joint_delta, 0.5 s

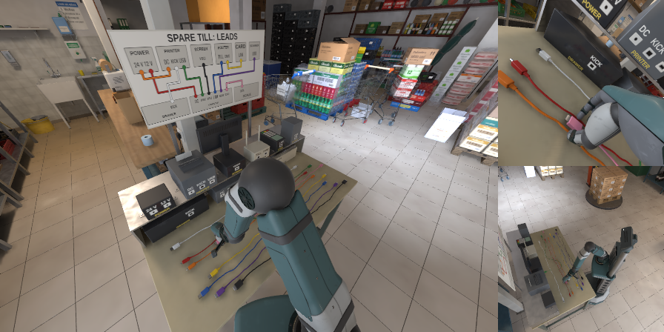R joints -37 32 133 -22 2, 411 285 17, -1 2 -100, 82 58 0, 14, tips 15 26 124, 15 67 125, 6 43 74. Torso joints 657. Base. Head -3 39. Camera 25 169 770, 77 -4 -63, -5 -100 0

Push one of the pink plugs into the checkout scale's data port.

R500500500500500488t500508500i500493500m500500501 B500500500
